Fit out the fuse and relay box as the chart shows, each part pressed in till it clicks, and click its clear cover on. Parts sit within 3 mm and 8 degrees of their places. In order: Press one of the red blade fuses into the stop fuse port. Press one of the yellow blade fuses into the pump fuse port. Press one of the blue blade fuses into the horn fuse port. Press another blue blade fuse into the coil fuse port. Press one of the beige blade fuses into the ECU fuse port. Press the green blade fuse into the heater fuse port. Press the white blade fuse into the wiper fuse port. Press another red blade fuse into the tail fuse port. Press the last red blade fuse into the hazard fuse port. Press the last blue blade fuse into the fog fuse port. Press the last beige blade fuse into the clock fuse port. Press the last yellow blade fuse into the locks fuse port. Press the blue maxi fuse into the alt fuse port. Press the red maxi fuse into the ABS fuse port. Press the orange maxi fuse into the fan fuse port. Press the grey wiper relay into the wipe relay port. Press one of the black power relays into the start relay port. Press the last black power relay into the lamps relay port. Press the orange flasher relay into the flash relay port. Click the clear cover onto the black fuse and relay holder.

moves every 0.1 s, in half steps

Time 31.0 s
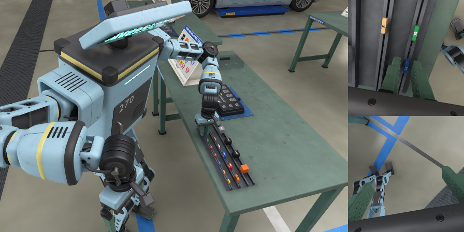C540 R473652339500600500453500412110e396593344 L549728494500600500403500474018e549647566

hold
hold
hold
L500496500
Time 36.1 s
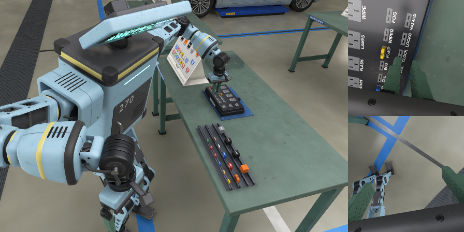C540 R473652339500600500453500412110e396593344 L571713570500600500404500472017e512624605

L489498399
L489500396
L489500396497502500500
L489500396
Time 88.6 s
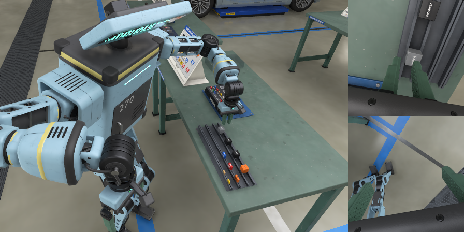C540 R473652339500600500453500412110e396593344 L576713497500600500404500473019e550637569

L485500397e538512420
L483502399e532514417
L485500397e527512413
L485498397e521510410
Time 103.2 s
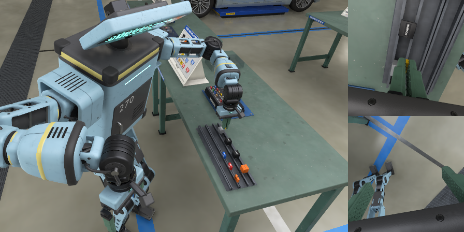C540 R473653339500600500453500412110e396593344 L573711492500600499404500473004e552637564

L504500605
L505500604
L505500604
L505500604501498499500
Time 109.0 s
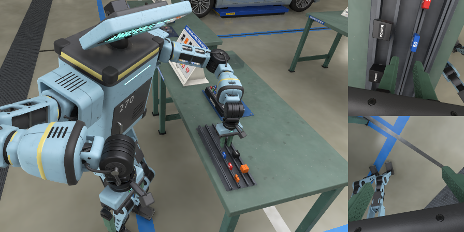C540 R473652339500600500453500412110e396593344 L569717461500600500404500474024e559643537

L495514445
L497508470
hold
hold
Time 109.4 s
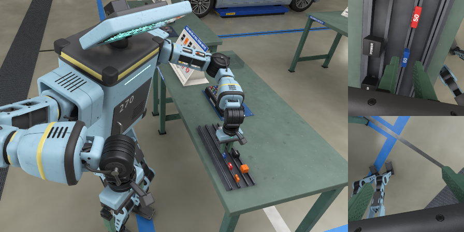C540 R473652339500600500453500412110e396593344 L569718456500600500404500473024e559645529

L501500501500502500500
hold
hold
L500516500
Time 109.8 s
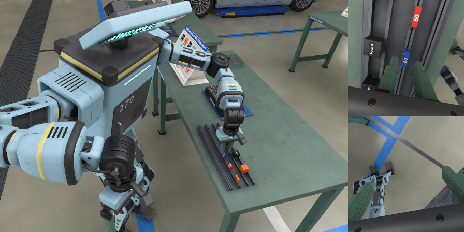C540 R473652339500600500453500412110e396593344 L569719456500600500403500474024e559645530

L500532500
L500536500
L501528499
L499520501
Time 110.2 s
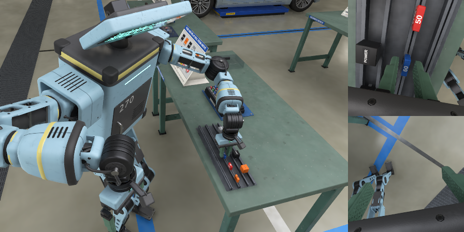C540 R473653339500600500453500412110e396593344 L569726456500600500403500474024e558649528

L500512503
hold
hold
L501500499500500500476
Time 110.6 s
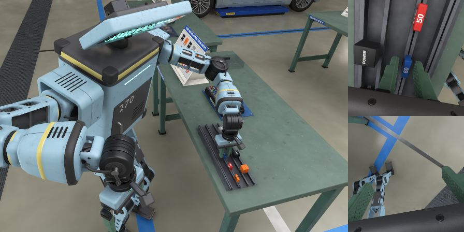C540 R473652339500600500453500412110e396593344 L569727456500600500403500474024e557649528

Le502492496
L499500499
hold
L499496501
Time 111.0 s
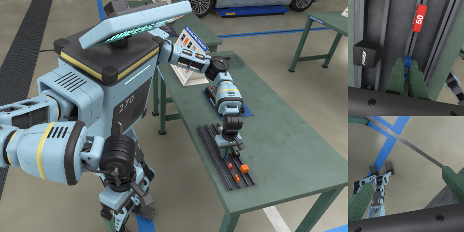C540 R473653339500600500453500412110e396593344 L569727456500600500403500474008e558648528

L500474500
L503450503
L505432520
L510426540
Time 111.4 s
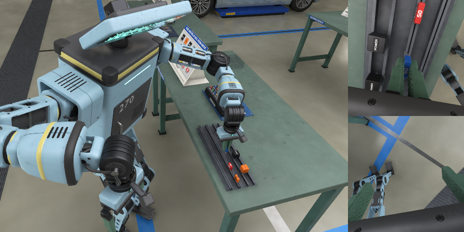C540 R473653339500600500453500412110e396593344 L570715459500600500403500474008e559644531

L517444566
L522468586500498500500
L524486597e486480586
L525496599e482480581
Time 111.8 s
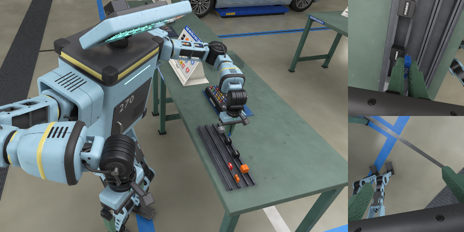C540 R473652339500600500453500412110e396593344 L575708478500600499404500473008e557638549

L525500599
L524502597
L524500597
L525500599
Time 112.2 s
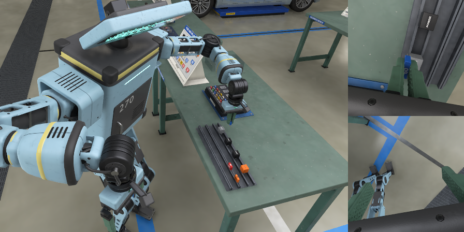C540 R473653339500600500453500412110e396593344 L580708500500600499404500474008e551636566

L525500599503498500500
L525500599
L525500599
L524502597
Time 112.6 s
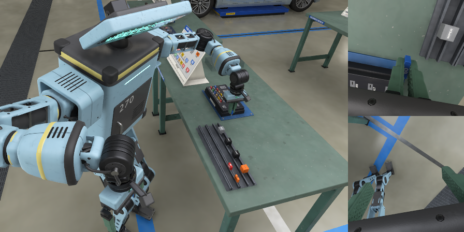C540 R473653339500600500453500412110e396593344 L586708521500600500404500473008e543634580

L524502597
L525502599
L524506597500498500500
L521514589
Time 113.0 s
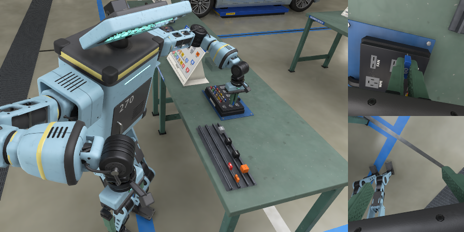C540 R473653339500600500453500412110e396593344 L591710543500600500404500472008e535632589

L517522563
L510530537
L505522517
hold
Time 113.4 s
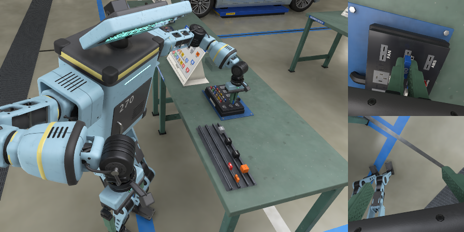C540 R473653339500600500453500412110e396593344 L593714550500600500404500472008e534633590

hold
hold
L499504499
L499508499
L499508499
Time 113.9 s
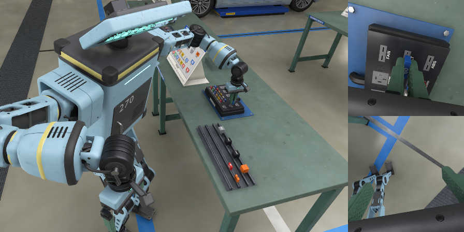C540 R473653339500600500453500412110e396593344 L593715550500600500404500472008e534633590

L499508499e503494497
L500512500
L500514500
L500520500
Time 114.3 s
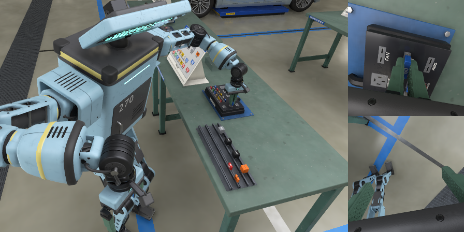C540 R473652339500600500453500412110e396592344 L593717550500600500404500472008e534632589

L500524500
L500524500
L500528500
hold
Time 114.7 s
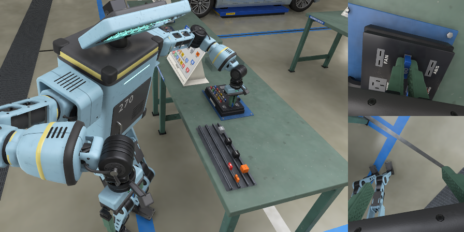C540 R473653339500600500453500412110e396592344 L593719550500600500404500472008e535633589

L500520500
hold
hold
L500510500
L500502500
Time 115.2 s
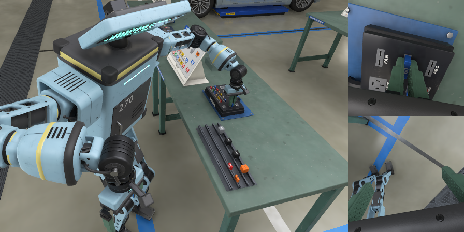C540 R473653339500600500453500412110e396592344 L593719550500600500404500472008e535633589

L500500500
L500500500500500500514
hold
hold
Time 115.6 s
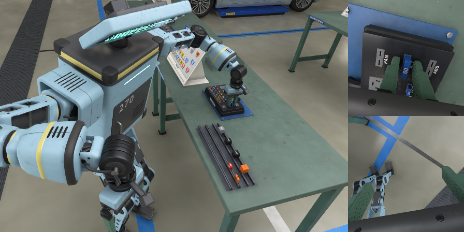C540 R473652339500600500453500412110e396592344 L593719550500600500404500472022e535633589

hold
L500496500
L500476497
L498456489
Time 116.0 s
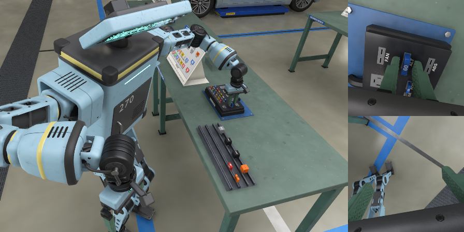C540 R473652339500600500453500412110e396592344 L593716549500600500404500472022e534633589

L492460459
L488476427500502500503
L486488405
L482496394
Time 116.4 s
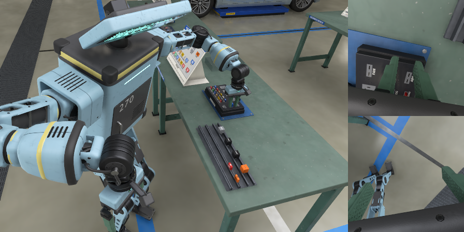C540 R473652339500600500453500412110e396592344 L590711533500600500404500473025e538633586

L482500392e545508448
L481500393e545506445
L482500394e542510440
L481500393e541512435
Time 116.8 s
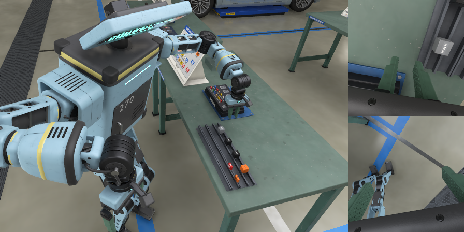C540 R473652339500600500453500412110e396593344 L586710509500600500404500473025e547635574

L482498392e540510428
L481504393
L482500389
L481502393500502500500
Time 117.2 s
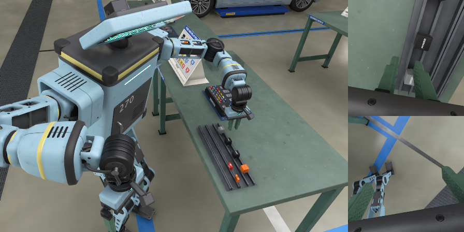C540 R473652339500600500453500412110e396593344 L582711485500600500404500473025e555638557

L482502394
L482506392e520508406
L481512393e514508403
L482516394e506514403
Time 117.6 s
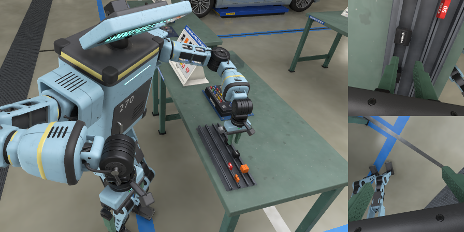C540 R473652339500600500453500412110e396593344 L577713461500600500404500474025e559640536

L482524397e497520402
L483526402e492520405
L487522417
L490516442
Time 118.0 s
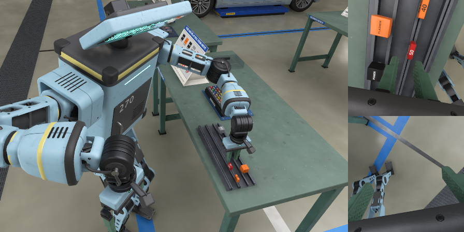C540 R473653339500600500453500412110e396593344 L574718441500600501404500474025e558644515

L494508470
hold
hold
hold
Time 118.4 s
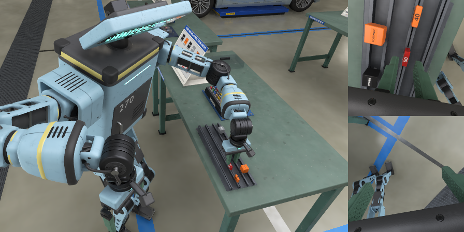C540 R473652339500600500453500412110e396593344 L573718439500600500404500474025e557645511

L501500499
hold
L500508500
L500524500
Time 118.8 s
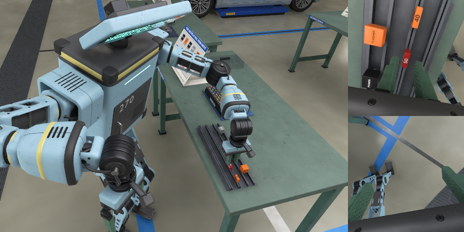C540 R473652339500600500453500412110e396593344 L574720439500600500404500474025e556646511

L500536500
L500534500
L500526500
L500514500
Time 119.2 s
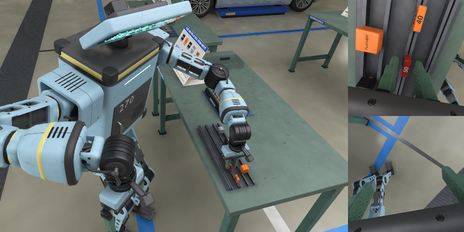C540 R473653339500600500453500412110e396593344 L574726439500600500404500474025e555649510

L499508501
hold
hold
L500500500499500501475
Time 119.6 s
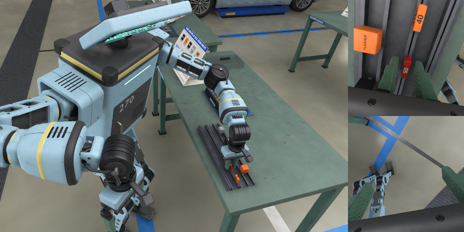C540 R473652339500600500453500412110e396593344 L574727439500600500404500474025e555650510

hold
hold
hold
L501496499
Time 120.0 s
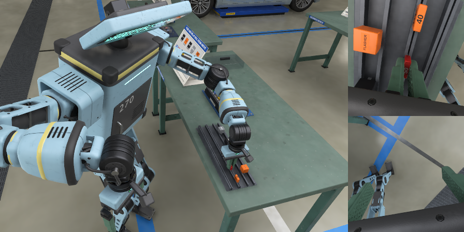C540 R473653339500600500453500412110e396593344 L574727439500600500404500474008e555650510

L500474500
L500448503
L502426517e517456528
L504418537
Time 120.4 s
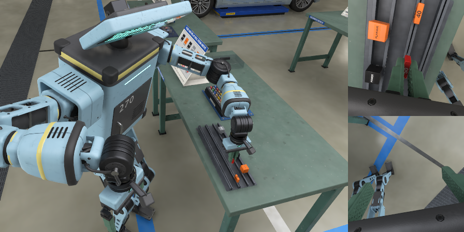C540 R473653339500600500453500412110e396593344 L574716440500600499404500474008e557644514

L506434565
L507460588
L510482600
L510494602e497486595
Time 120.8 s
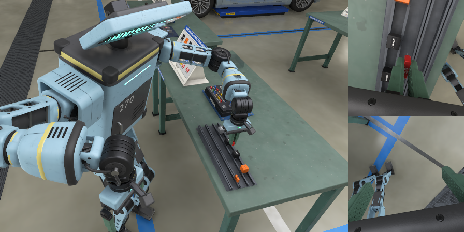C540 R473653339500600500453500412110e396593344 L576706461500600499404500474008e560639532

L507500602e490486593
L508500604
L508502604
L508502604501498501500
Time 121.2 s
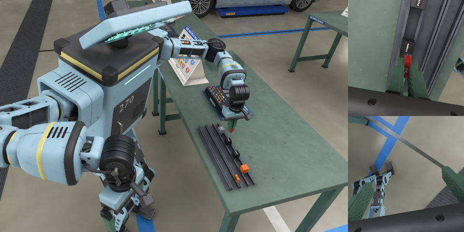C540 R473653339500600500453500412110e396593344 L578706484500600499404500474008e556637553

L508500604
L508500604
L508500604
L508500604e456482573
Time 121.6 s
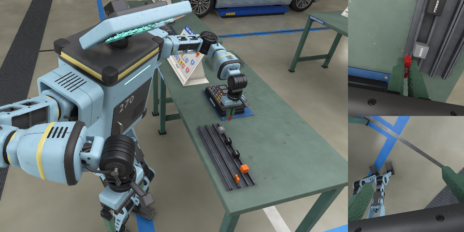C540 R473653339500600500453500412110e396593344 L579706504500600500404500473008e548635572

L510500602e454480569
L510500602
L508502604
L510502602501498499500
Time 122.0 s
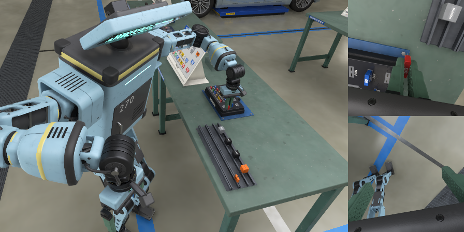C540 R473652339500600500453500412110e396593344 L581706527500600499404499473008e538631587

L508512601
L509522592
L506534563
L503540533
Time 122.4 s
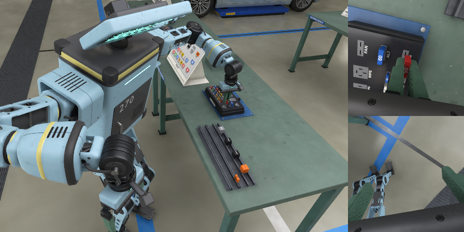C540 R473652339500600500453500412110e396593344 L583711546500600500404500472008e530630594

L501526513
L500508503
hold
hold
L500504497
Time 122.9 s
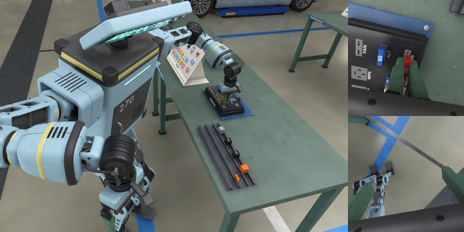C540 R473652339500600500453500412110e396593344 L583714547500600500404500472008e530631594

L500508497
L500508500
L499508501
L499512501
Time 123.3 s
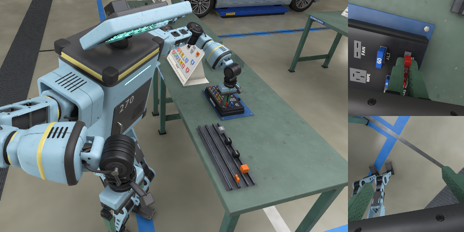C540 R473653339500600500453500412110e396593344 L583716547500600500404500472008e530631593

L500516500
L500522500
L501522499
L500524500
